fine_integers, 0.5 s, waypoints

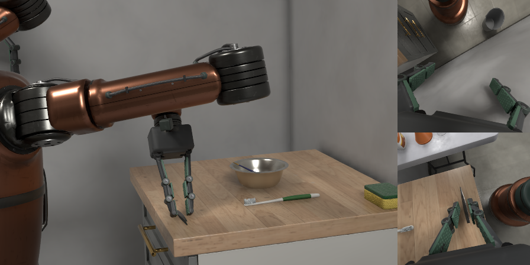R 355 -369 25, -37 -37 -85, -71 70 1, 24. L 516 349 275, 0 0 -100, 0 100 0, 138. Camera -804 -1120 480, 84 50 -21, 51 -86 -4
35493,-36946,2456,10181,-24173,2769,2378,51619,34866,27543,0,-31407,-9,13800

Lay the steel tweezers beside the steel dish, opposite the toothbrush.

35415,-36880,2320,10165,-24196,2704,0,51595,34891,27539,0,-31409,-8,13800
